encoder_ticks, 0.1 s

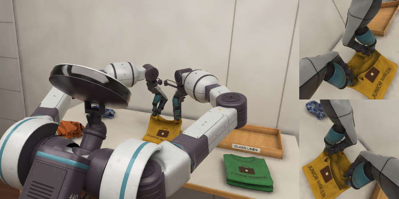R joints 143 25 -97 70 96 -77 22, 907 -56 937, -30 -14 -95, 87 38 -33, 0, tips 22 45 155, 30 63 155, 6 63 154. L joints 144 26 -99 70 98 -75 19, 911 77 938, -30 13 -95, -86 39 32, 0, tips 22 -47 154, 32 -63 155, 6 -61 154. Torso joints 232. Base. Camera -482 -473 1487, 88 37 -30, 40 -92 3
3675,2328,948,2848,3135,1168,2302,0,22,45,155,30,63,155,6,63,154,3691,2344,917,2845,3168,1190,2268,0,22,-47,154,32,-63,155,6,-61,154,232,0,0,2048

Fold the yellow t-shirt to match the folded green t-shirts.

3657,2305,947,2803,3132,1169,2278,0,24,69,146,29,48,149,6,59,152,3670,2324,918,2804,3163,1193,2246,0,24,-70,146,29,-48,149,7,-57,152,233,0,0,2048
